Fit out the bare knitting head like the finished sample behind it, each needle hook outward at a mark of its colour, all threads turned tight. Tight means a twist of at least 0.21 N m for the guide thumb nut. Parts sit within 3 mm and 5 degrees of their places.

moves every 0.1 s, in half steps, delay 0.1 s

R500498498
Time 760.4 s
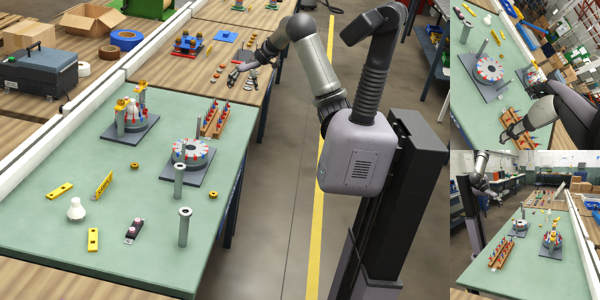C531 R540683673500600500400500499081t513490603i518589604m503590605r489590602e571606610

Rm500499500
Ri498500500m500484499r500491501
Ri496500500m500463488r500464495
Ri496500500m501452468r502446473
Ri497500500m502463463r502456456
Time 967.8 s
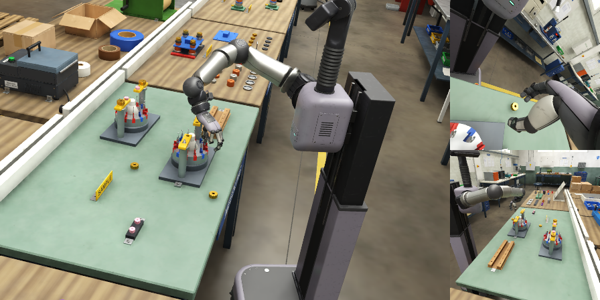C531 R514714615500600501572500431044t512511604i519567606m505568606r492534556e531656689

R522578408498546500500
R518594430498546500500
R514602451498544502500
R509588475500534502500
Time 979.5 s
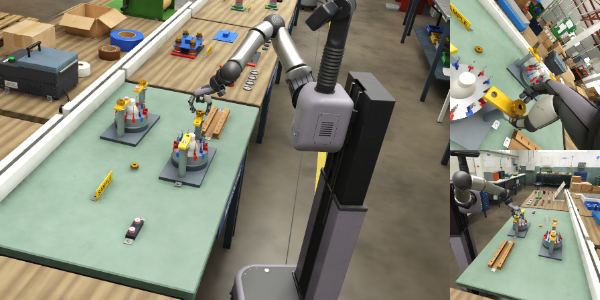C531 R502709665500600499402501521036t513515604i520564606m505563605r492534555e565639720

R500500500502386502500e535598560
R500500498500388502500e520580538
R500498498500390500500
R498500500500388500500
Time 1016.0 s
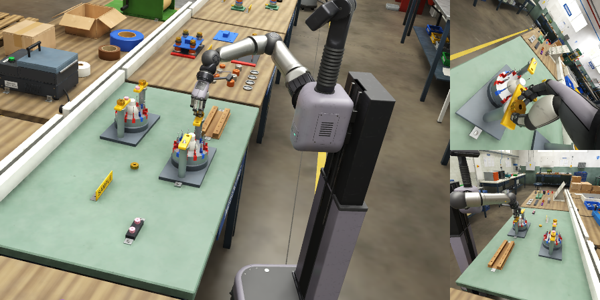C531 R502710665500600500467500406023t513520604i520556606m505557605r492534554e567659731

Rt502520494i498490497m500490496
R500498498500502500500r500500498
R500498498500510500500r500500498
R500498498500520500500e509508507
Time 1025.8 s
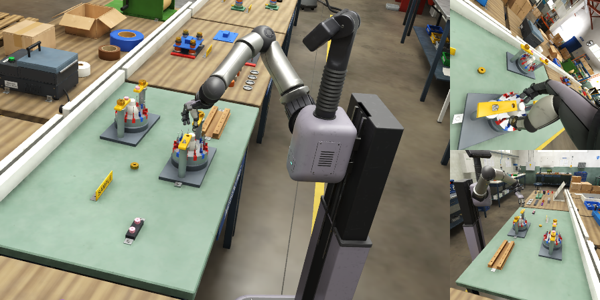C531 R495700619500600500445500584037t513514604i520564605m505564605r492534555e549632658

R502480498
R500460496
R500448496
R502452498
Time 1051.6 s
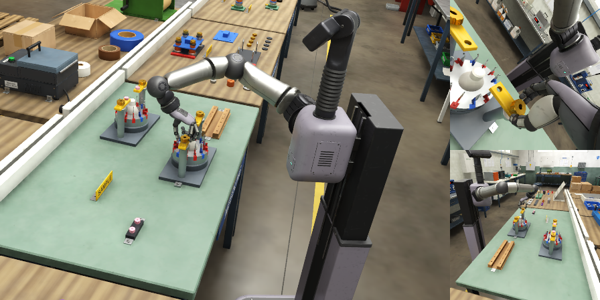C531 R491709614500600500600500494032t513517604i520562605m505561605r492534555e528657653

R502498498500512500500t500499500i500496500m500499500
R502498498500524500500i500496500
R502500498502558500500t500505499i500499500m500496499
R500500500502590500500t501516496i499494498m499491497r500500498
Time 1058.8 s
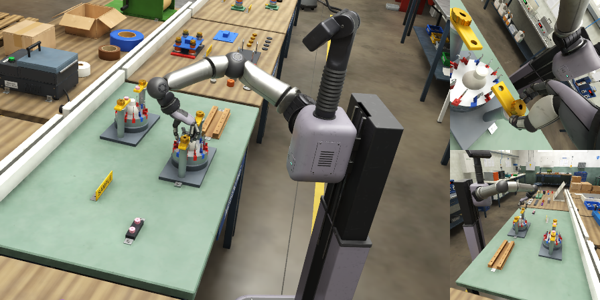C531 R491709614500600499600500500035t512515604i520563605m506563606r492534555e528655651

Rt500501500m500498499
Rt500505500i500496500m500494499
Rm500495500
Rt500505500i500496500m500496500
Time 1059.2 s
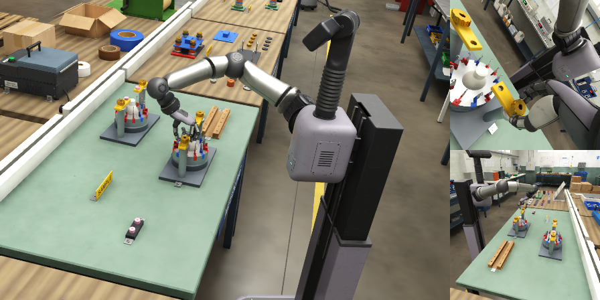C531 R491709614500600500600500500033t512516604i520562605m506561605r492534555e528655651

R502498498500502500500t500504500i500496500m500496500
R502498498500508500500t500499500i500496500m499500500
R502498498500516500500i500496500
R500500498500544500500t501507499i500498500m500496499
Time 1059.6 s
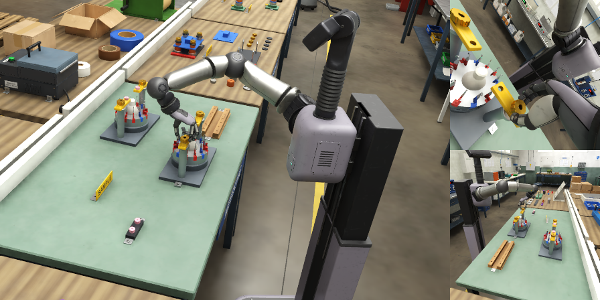C531 R492709614500600500600500499026t512519605i520558605m505558605r492534555e528655651

R500500498500582500500t502518496i499493498m500491497r500500498
R500500498500612502500m500492497e539506567
R502498498500626500500t502518495i499491497m500491497r500500497
R502498498500628500500t502518494m500490496
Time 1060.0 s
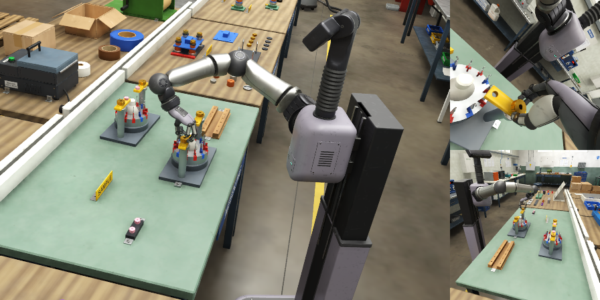C531 R491709614500600500590500456023t512521604i520557605m505557605r492534554e531655658

R502498498500628500500t502521493i498490497m500489496r500500498
R502498498500628500500t503523492i498488496m499488495r500500498
R502498498498628500500t503526491i498487496m499486495r500500498
R502498498498628500500i498487496r500500498e580502555
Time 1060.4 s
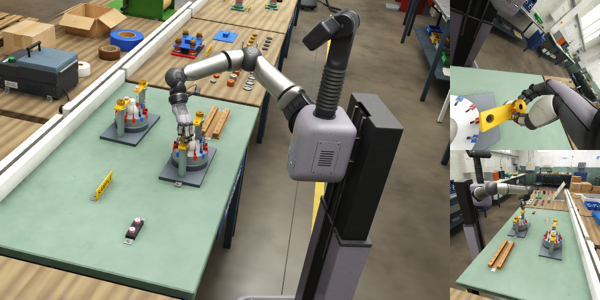C531 R491710614500600501530501405022t512522604i520557605m505557605r492534552e544655672

R500498498500626502500r500500498
R500498498500618502500t504525490r500500498
R500498496498608502500
R500498498498600500500
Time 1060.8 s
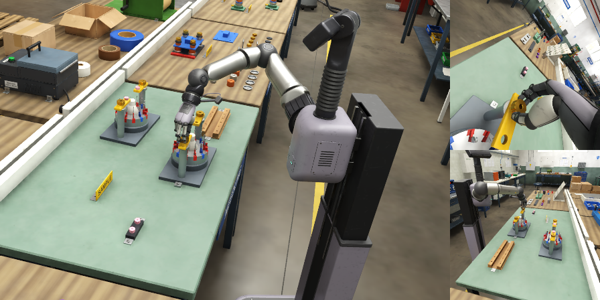C531 R492710614500600501453501412022t512522604i520556605m505557605r492534549e557653680

R500498498498594500500m500487494r500501499
R500498498500592500500
R500498498500590500500e505378384
R500498498500598500500
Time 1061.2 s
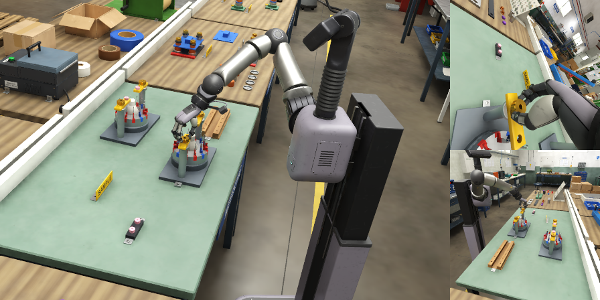C531 R492710614500600500411500454022t513522604i520556605m505557605r492534548e562634671

R500498498500606500500r500501499
R500498498500614502500
R500498498498622502500e463472397
R500498498500628502500
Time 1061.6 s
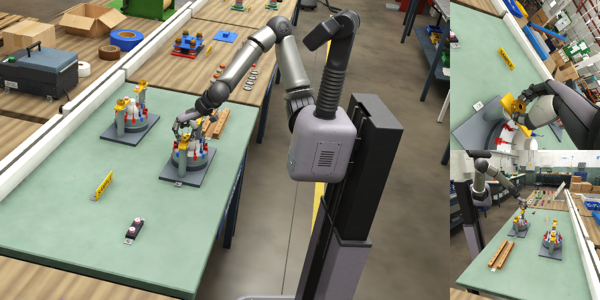C531 R492710614501600501401501517022t513522604i520556605m505556605r492535547e560620650

R500498498500628500500e451498400
R500498498500628500500
R500498500500628500500e446522426
R500498498500628500500
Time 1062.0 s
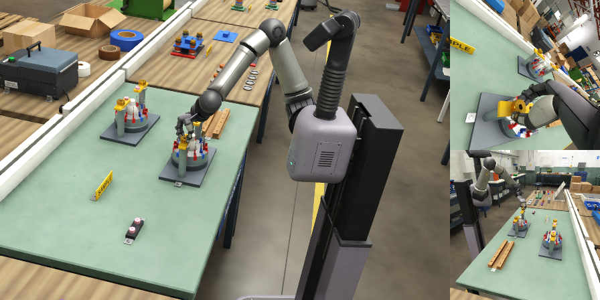C531 R492710614500600500436500577022t513522604i520556605m505556605r492536547e551618631

R500498498500628500500e445538454
R502498500500630500500
R502498500500628500500
R502498498500600500500
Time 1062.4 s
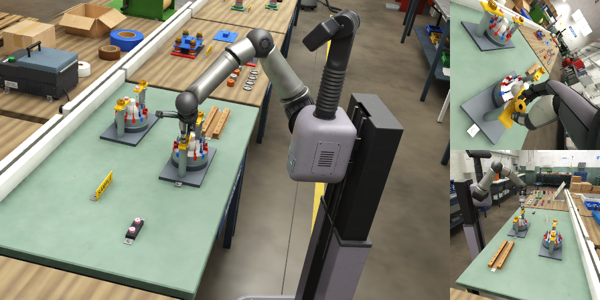C531 R491710614500600500522500597022t513522604i520556605m505556605r492536547e541625621

R502498498500556500500
hold
hold
hold
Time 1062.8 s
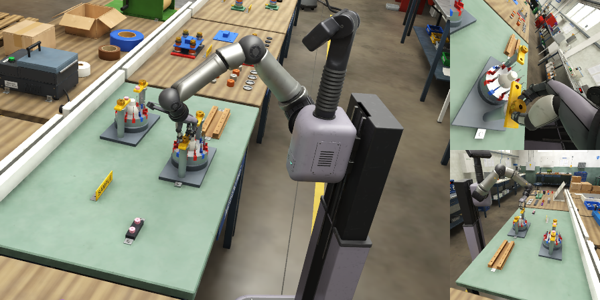C531 R491710614500600500563500578022t513522604i520556605m505556605r492536547e537629619

Rt501519495i498491498m500491497
R502498498500498502500t500506499i499497499m500497499e505496489
R502498498500496502500t500499500i500501500m500501500e508494483
R502498498500488500500t500498500i500502500m500502500e510492481
R502498498500452500500t500497500i500503500m500503500
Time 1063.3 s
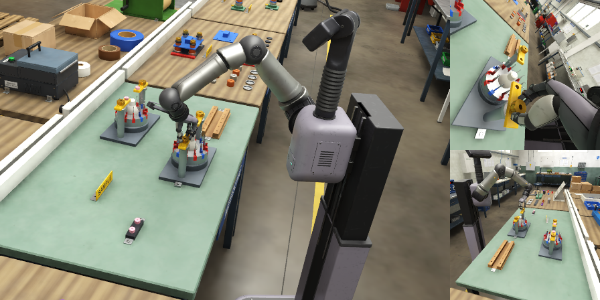C531 R491710614500600500562500579024t513520604i520557605m505557605r492536547e538628617

R500498500500414500500t500495500i500504500m500504500
R502498498500388500500i500505500m500505500r500499504e547458511
R502498498502380500500t500497500i500503500m500503500e548460538
R502498498500378500500t500499500r500499505
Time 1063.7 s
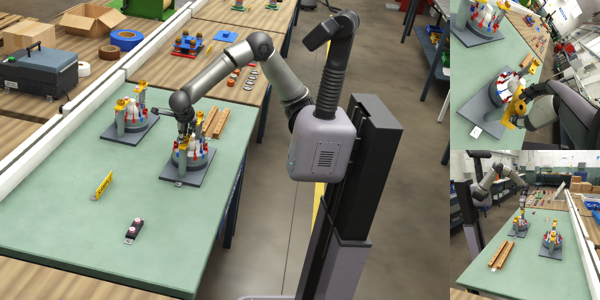C531 R491710614500600500522500598033t513516604i520562605m505562605r492535548e543623616

R500498498500378500500r500499505e552466560
R502498498500378500500
R502498496500378500500r500500503e550480578
R502498498500380500500
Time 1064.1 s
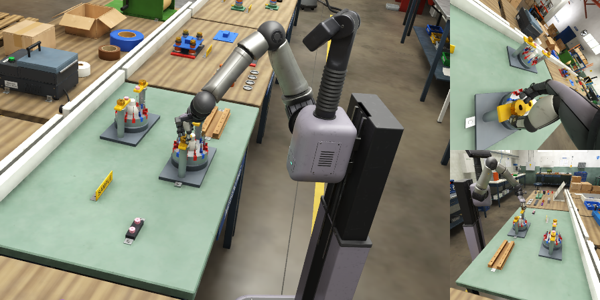C531 R491710614500600500447500585036t513515604i520563605m505563605r492534554e552617626

R500498498500380500500e541504603
R500500498500378500500t500501500
R502500498500380500500
R502498498500392502500
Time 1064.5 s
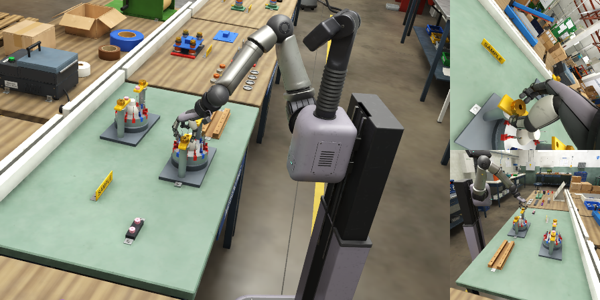C531 R492710614501600500403501524035t513515604i520563605m505563605r492534555e560617644

R500498498500406502500e512558606
R498498498500416502500e500594627
R498500500500416500500
R500500502500414500500
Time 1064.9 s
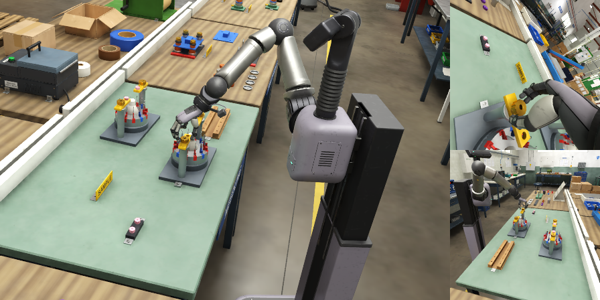C531 R492709613500600500408500462035t513516604i520563605m505563605r492534555e563627663

R500500498500408500500
R500498496502398500500
R500498498500390500500
R500498498500382502500
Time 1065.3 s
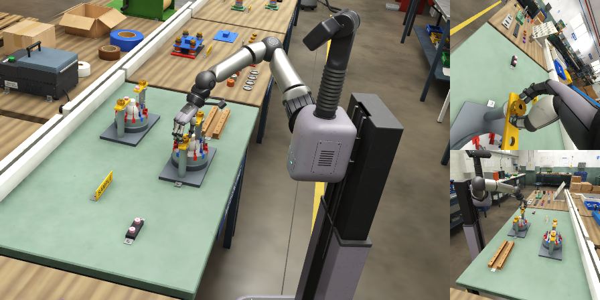C531 R492710614501600501443501418035t513516604i520563605m505563605r492534555e559649679

R502500498498378502500
R502498496498376502500
R500498496498376500500
R500498496500376500500
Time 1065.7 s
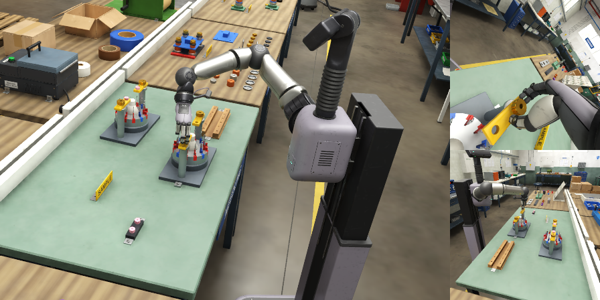C531 R492710614500600501514501401035t513516604i520563605m505563605r492534555e547654675

R500500496500376500500
R502500496500378500500e436508426
R502498498500378500500
R504498498500378500500
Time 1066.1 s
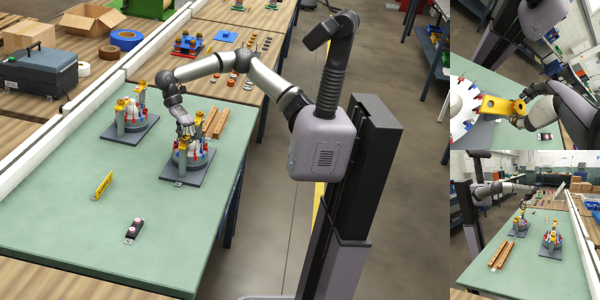C531 R491710614500600500580500440035t513516604i520563605m505563605r492534555e534655661

R502498498500388500500
R502498498502426500500
R502498498502466500500
hold
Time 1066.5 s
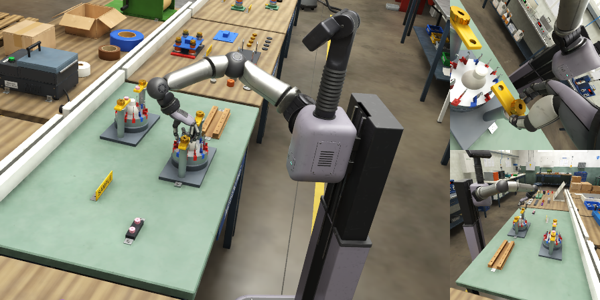C531 R491710614500600499600500499035t513516604i520563605m505563605r492534555e527655651

R502498500500498500500
hold
hold
Rt500505500i500495500m500495500
R502498498500502500500
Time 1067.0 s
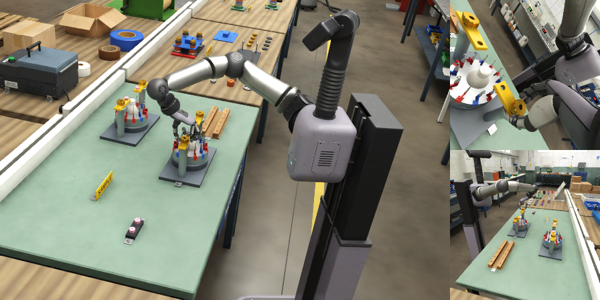C531 R491710614500600500600500508035t513516604i520563605m505563605r492534555e527654650

Ri500495500
R502498498500504500500t500504500i500495500m500495500
R502500498500510500500t500499500i500495500m500495500
R502500498500524500500t500504499i499498499m500498499
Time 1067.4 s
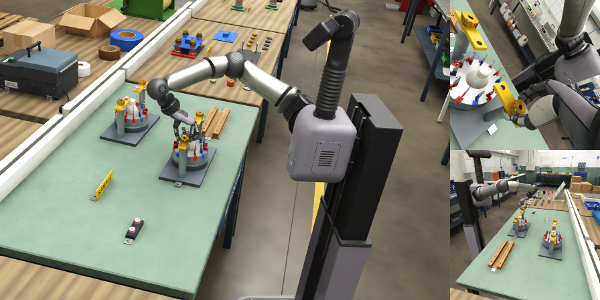C531 R491710614500600500600500507026t513519605i520558605m505558605r492534555e527655650

R502500498500558502500t501515496i499494498m500494497r500500498
R500500498500594502500t503526491i498490496m500490495
R500498498500616500500t503528490i498488496m500488495r500500497e539508567
R502498498500624498500i498487496m500487495
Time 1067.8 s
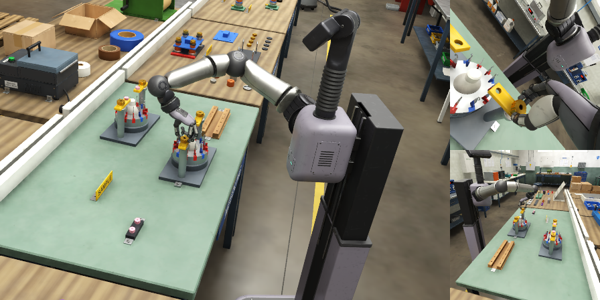C531 R491710614499600500597501474023t512521604i520556605m505557605r492534554e530655655

R502498498500626500500r500500498
R502498498500626500500t504526490m499487495r500500498
R502498498500626500500r500500498
R500498498500626500500
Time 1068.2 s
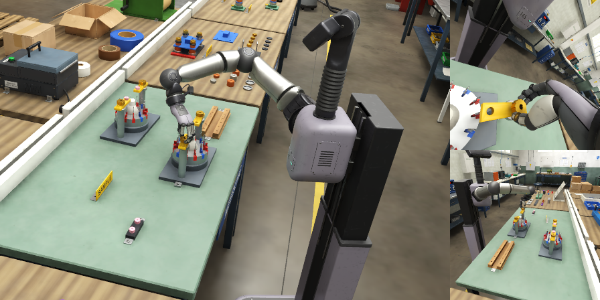C531 R491710614500600501550501413022t512522604i520556605m506557605r492534551e540655669

R500498498500626500500r500500498
R500498498500624502500e574486540
R500498498498620502500
R500498496498614502500i498486496r500501498e550428487
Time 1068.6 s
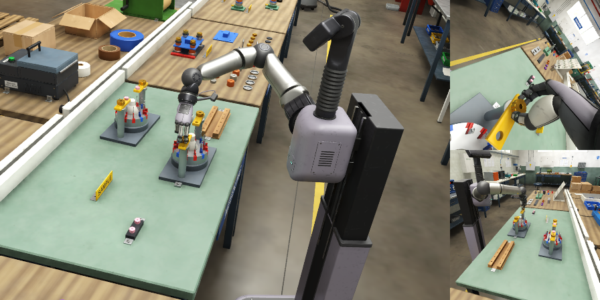C531 R492710614501600501472501404022t513522604i520557605m505557605r492534549e554653679

R500498496498602500500
R500498496500592500500
R500498498500586500500
R500498498500582500500r500501499e512366338
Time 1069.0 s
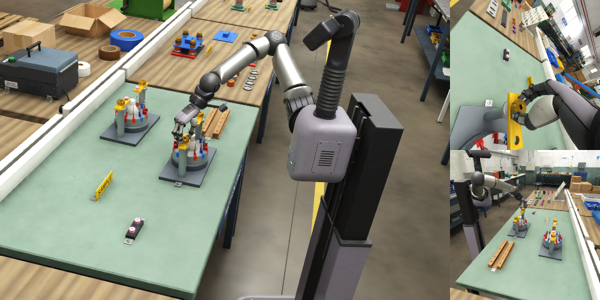C531 R492710614500600500419500441022t513522604i521556605m505557605r492535547e562636672

R500498498498580500500e506408360
R500498498498578500500
R500498500500584500500
R500498498500600500500e481480415
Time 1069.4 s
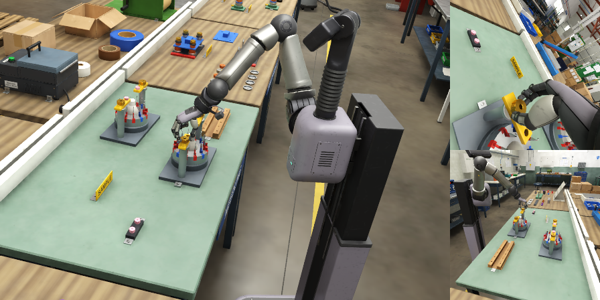C531 R492710614500600500401500488022t513522604i521556605m505557605r492536546e563617647

R500498498500616502500
R500498498500624502500
R500498500500626500500e458508411
R500498500500626500500
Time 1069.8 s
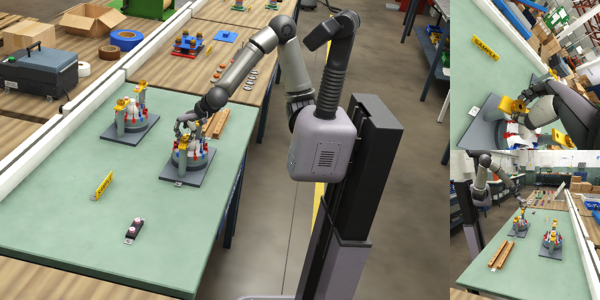C531 R492710614500600500410500544022t514522604i521556605m505557605r492536546e559614630

R500498500500626500500e446530440
R500498498500626500500
R502498500500626500500e442542463
R502498500498624500500
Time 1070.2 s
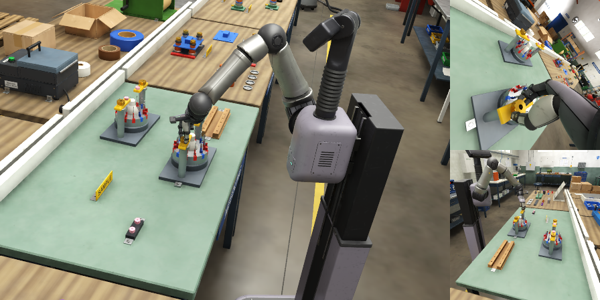C531 R491710614500600500479500598022t513522604i521556605m505556605r492536546e550619617

R502498500498624500500
R502498500500624500500
R502498498500608498500
R502498498500568500500e477522491
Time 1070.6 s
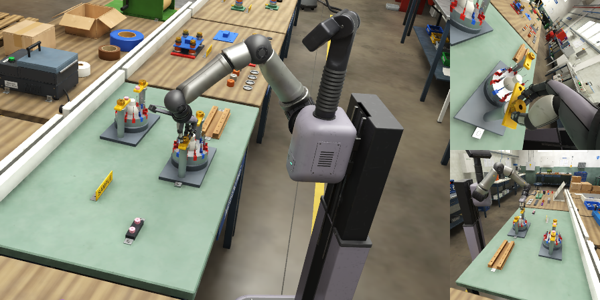C531 R491710614500600500555500583022t513522604i521556605m505556605r492536546e540627612

hold
hold
R502498498500500500500
hold
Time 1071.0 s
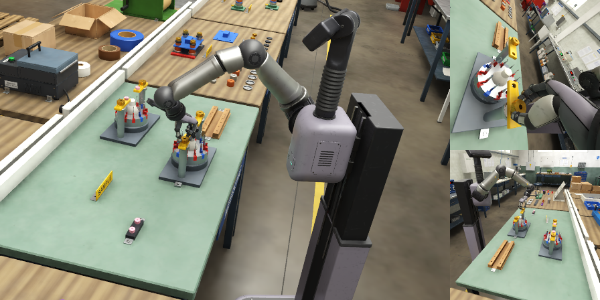C531 R491710614500600500577500563022t513522604i521556605m505556605r492536546e537630611

Rt501516495i498492497m500493497
Rt500503500i500499500m500499500
R502498498500498500500t500499500i500501500m500501500
R502498498500496500500t500498500i500502500m500502500
R502498498500480500500t500497500i500503500m500503500
R502498498500448500500t500495500i500505500m500505500r500499501
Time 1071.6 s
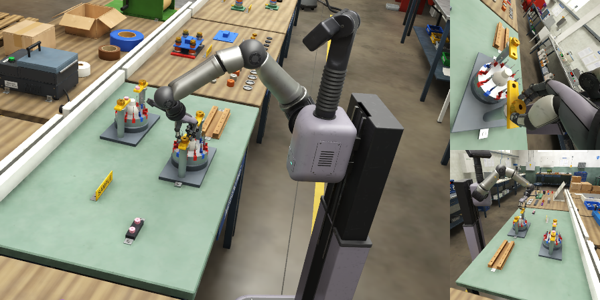C531 R491710614500600500576500565027t513519604i521558605m505559605r492536546e537630611

R502498498500416500500r500499504
R502498498500398500500t500498500i499503500r500498507e544462499
R502498498500394500500r500499507
R502498498500394500500m501500500e550460518
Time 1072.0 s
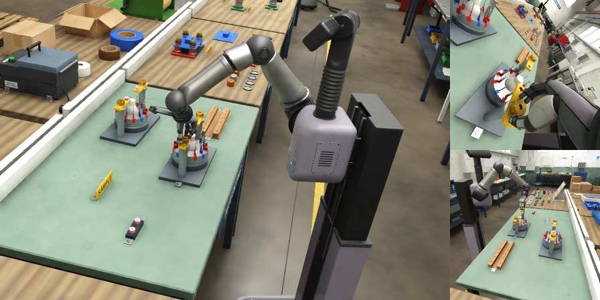C531 R491710614500600500534500594035t513515604i520563605m505563605r492534551e542625610

R502498498500408502500
R502498498500442502500r500500501
hold
R500500498500494500500
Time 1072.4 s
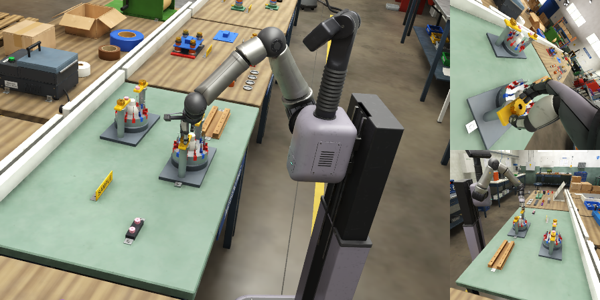C531 R492710614500600500484500599035t513515604i520563605m506563605r492534555e550619613

Rr500500501
hold
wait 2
R500498500
hold
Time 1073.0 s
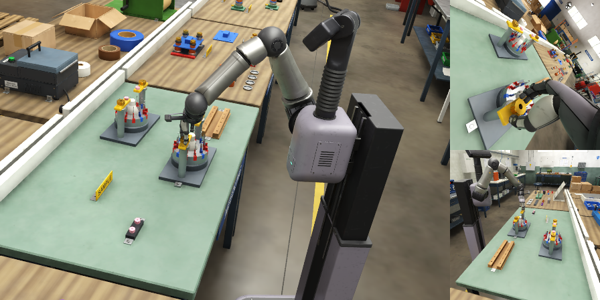C531 R492710614500600500483500599035t513515604i520563605m506563605r492534556e551619613

hold
hold
Re494502513
Re484506538
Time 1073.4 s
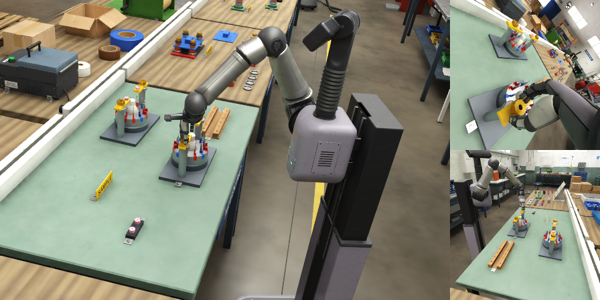C531 R491710614500600500483500599035t513515604i520563605m506563605r492534556e551619613

Re475512564
Re469520577
R500500500e467526581
Re467534579
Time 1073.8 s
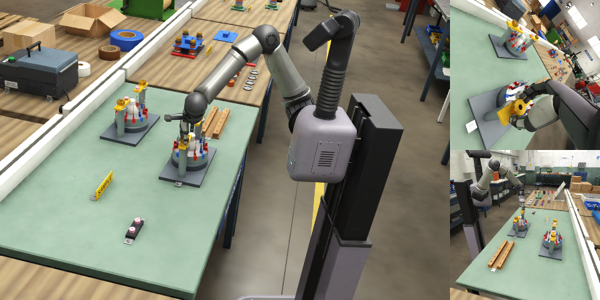C531 R491710614500600500483500599035t513515604i520563605m506563605r492534556e547620622

Re470536569
hold
hold
hold
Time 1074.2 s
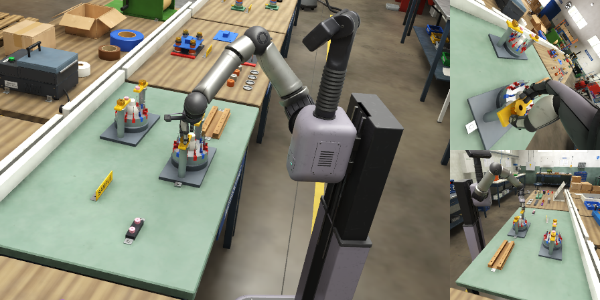C531 R491710614500600500483500599035t513515604i520563605m506563605r492534556e542626635

R502498498500458500500e513496528
R502498500500416500500
R502498500500386500500e546494578
R504498498500380500500
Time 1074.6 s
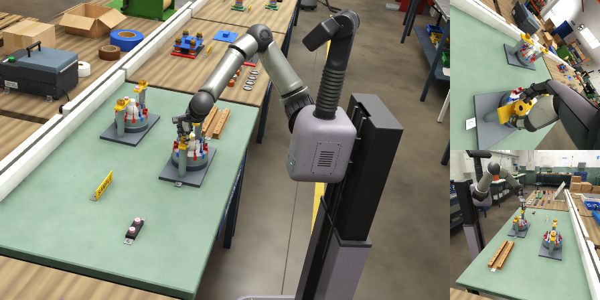C531 R491710614500600500453500588035t513515604i520563605m506563605r492534556e544625639

R502498496500378500500e551518602
R502498496500380500500
R502500498500380500500
R502500498500380502500e551558602
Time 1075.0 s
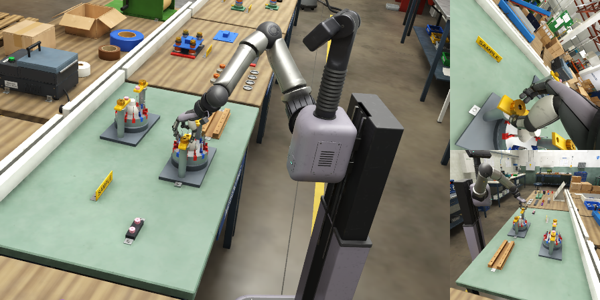C531 R491710614501600500405501531035t513515604i520563605m506563605r492534556e553628657

R500500498500388502500
R500498498500396502500e528568574
R498498496502400502500e510592570
R498500498502402502500e497604562
